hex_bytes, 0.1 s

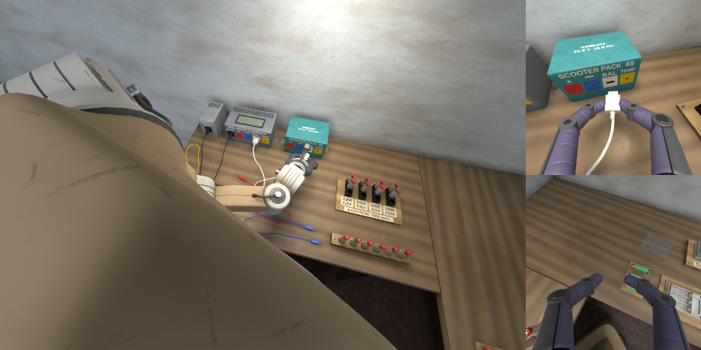R 558 494 -78, 64 77 7, 11 0 -99, 31, tips 0 -24 146, 0 24 146. L 159 615 443, 37 57 73, 89 0 -46, 14, tips 0 15 145, 0 -16 146. Base. Head 49 59. Camera 1512, 0 86 52, 100 0 0

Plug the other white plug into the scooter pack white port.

800800800800800800C038008008008008008007FF82387F8A17FE797FFF800800800800800800800800800800800
